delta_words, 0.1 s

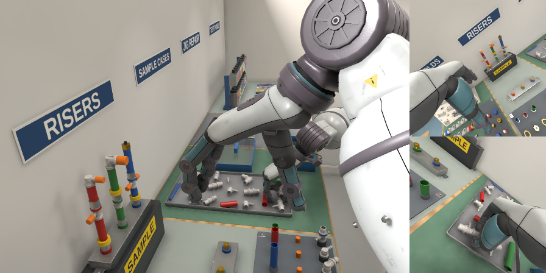R 221 687 951, 5 100 -1, -99 5 14, 10, tips 21 36 153, 23 80 155, 9 54 93. L 43 268 388, 0 100 0, 94 0 -33, 119, tips 22 14 152, 30 -130 154, 6 -130 154. Base. Camera 714, -2 41 91, 100 6 0

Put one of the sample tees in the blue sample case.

R down 3 tipaway 0 open 1t500500500i500500500m500500500 L left 1 down 1
